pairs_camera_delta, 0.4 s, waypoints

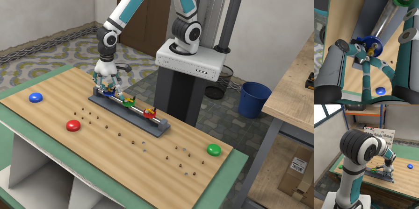R -233 -75 1298, -12 80 59, -88 19 -44, 13, tips 0 -15 133, 105 -34 136, 9 11 133, -9 12 133, -104 -34 137. Base. Camera 812, 12 -80 -58

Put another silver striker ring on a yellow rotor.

position x=+4 y=-9 z=-10 grip=+1 thumb thumb_x=+0 thumb_y=+0 thumb_z=+0 index index_x=+5 index_y=-1 index_z=-4 middle middle_x=+1 middle_y=+0 middle_z=+0 ring ring_x=+0 ring_y=+0 ring_z=+0 little little_x=-8 little_y=-3 little_z=-7 | base forward=+0 left=+0 turn_left=+0.0
